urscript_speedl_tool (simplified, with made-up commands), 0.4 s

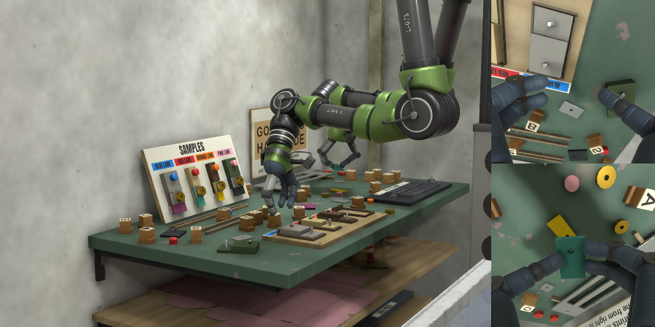R 277 355 2152, -14 98 11, -97 -12 -23, 21, tips 0 -19 129, 12 19 130, -12 18 131. L 72 355 1570, 1 100 3, -45 4 -89, 54, tips 0 36 134, 12 -35 135, -12 -35 135. Base. Camera 435, 0 16 99, 100 1 0

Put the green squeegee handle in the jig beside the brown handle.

right: speedl(in_tool([0.225, 0.165, -0.007, -0.40, -0.09, 1.33]), a=5)
right: rq_move(243)
right: set_thumb([0.000, 0.000, 0.000])
right: set_index([0.000, 0.000, 0.000])
right: set_middle([0.000, 0.000, 0.000])
left: speedl(in_tool([-0.102, 0.171, 0.035, -0.01, -0.01, -0.51]), a=5)
left: rq_move(143)
left: set_thumb([0.000, 0.000, 0.000])
left: set_index([0.000, 0.000, 0.000])
left: set_middle([0.000, 0.000, 0.000])
set_base([0.000, 0.000, 0.000])
